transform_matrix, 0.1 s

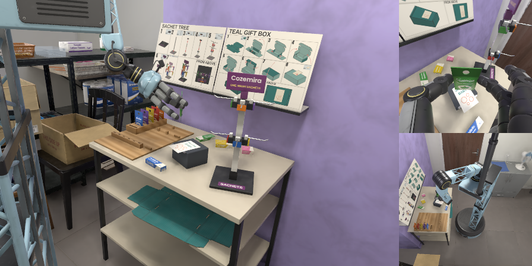R 460 271 266, 81 -30 -50, -35 -94 0, 53, tips 0 -39 176, 30 95 176, 0 37 178, -30 94 176. Base. Camera 111 -694 552, 39 84 -37, 92 -39 7
matrix: 0.473 -0.349 0.809 0.460 -0.173 -0.937 -0.303 0.271 0.864 0.003 -0.504 0.266; gripper: 0.053; thumb: 0.000 -0.039 0.176; index: 0.030 0.095 0.176; middle: 0.000 0.037 0.178; ring: -0.030 0.094 0.176
base: 0.000 0.000 0.000

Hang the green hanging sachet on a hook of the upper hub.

matrix: 0.440 -0.492 0.751 0.481 -0.245 -0.871 -0.426 0.210 0.864 0.004 -0.504 0.282; gripper: 0.038; thumb: 0.000 -0.034 0.175; middle: 0.000 0.029 0.176
